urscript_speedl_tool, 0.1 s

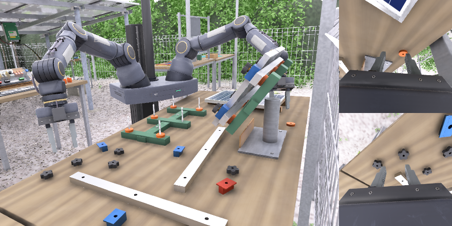R -326 289 684, 13 97 -22, 87 0 50, 46. L 447 299 1015, -8 87 -48, 99 1 -16, 48. Base. Camera 362, -2 29 96, 100 5 0

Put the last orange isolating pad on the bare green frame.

speedl(in_tool([0.001, -0.005, 0.000, 0.00, 0.00, 0.00]), a=5) # right
rq_move(148) # right
speedl(in_tool([-0.105, 0.077, 0.098, 0.00, 0.00, 0.00]), a=5) # left
rq_move(145) # left
set_base([0.000, 0.000, 0.00])
